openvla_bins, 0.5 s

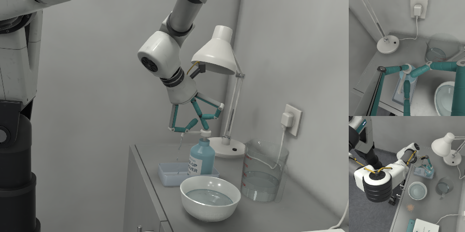R 91 31 1046, 45 61 65, 12 68 -72, 8, tips 0 0 199, 13 8 146, -14 8 146. Camera 498, 11 -95 -30

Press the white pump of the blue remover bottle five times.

128 126 127 128 128 128 13 128 127 128 128 128 128 128 128 128
